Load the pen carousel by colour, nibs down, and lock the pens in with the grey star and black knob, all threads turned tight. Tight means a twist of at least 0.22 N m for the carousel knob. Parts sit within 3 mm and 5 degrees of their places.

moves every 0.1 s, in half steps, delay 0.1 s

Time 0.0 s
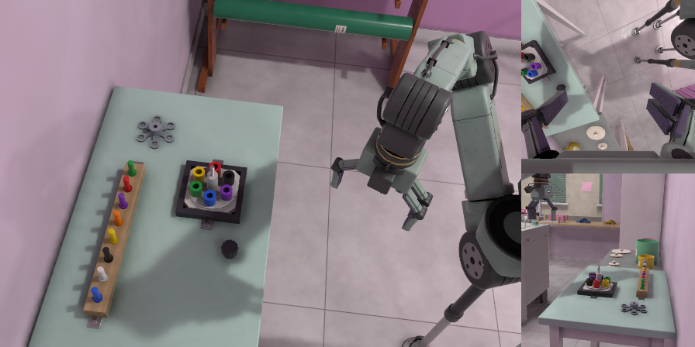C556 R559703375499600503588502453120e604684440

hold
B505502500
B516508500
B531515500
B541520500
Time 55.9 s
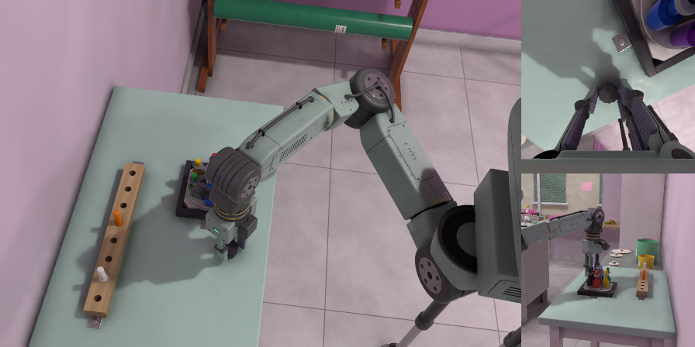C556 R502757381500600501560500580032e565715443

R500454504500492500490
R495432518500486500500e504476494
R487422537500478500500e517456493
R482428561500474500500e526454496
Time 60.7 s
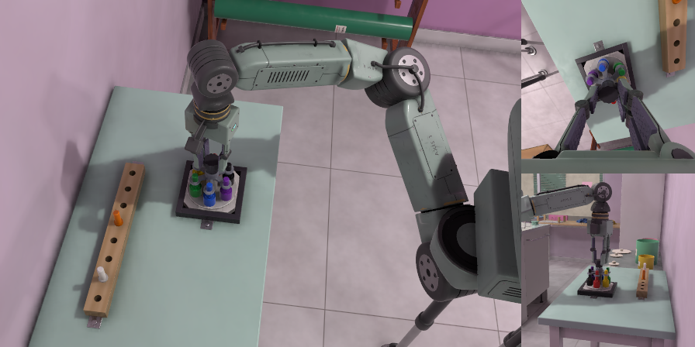C556 R492733415500600500418500557031e575696439

R498504502500572500500
hold
hold
hold
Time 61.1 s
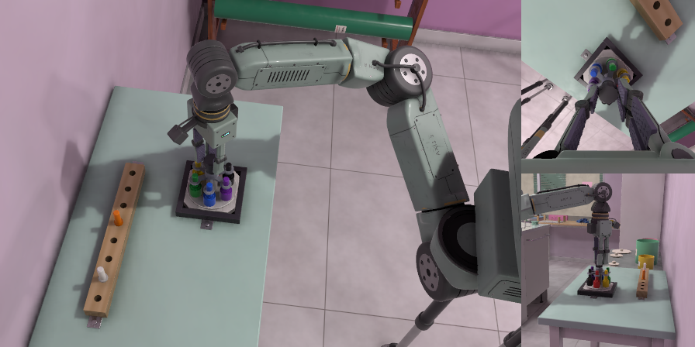C556 R491733415500600500440500580031e576695439

R500504502500500500510
R500504502500500500507
hold
hold
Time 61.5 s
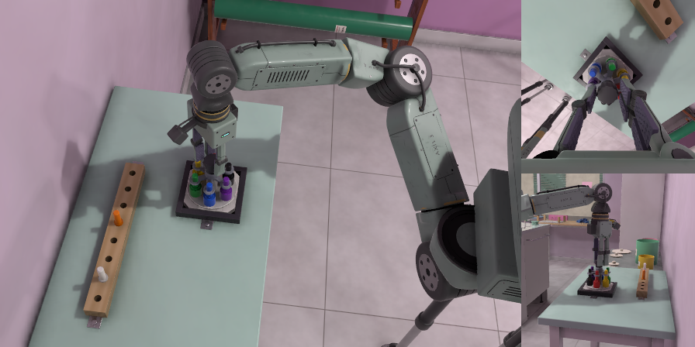C556 R491734416500600500440500580039e576695439

R500498498500474500500
R500500500500432500500e491520507
R500500500500400500500
R500500500500390500500e485532511
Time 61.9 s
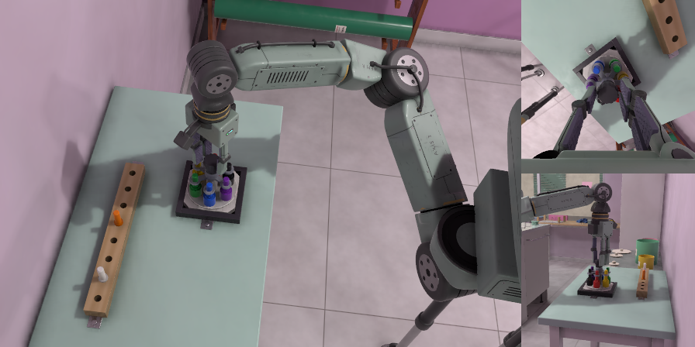C556 R491734416500600500417500556039e575697440

R498500500502388500500
R500500500502388500500e485528509
R500500500500388498500
R500500500500388498500e490516503
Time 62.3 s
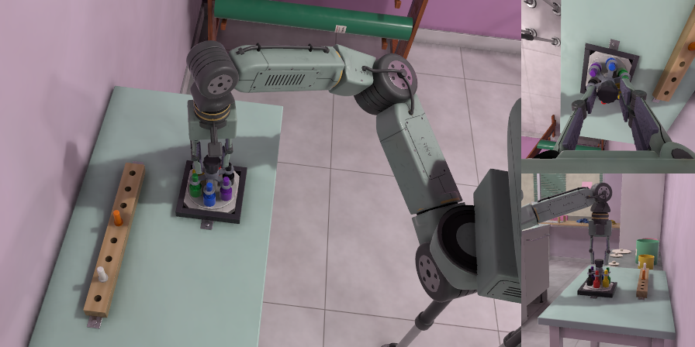C556 R491733415500600500405500468039e571705442

R500500500500388500500e500500500
R500500500500386500500e500500500
R500500500500388500500e502494498
R500502500500388500500e498500500
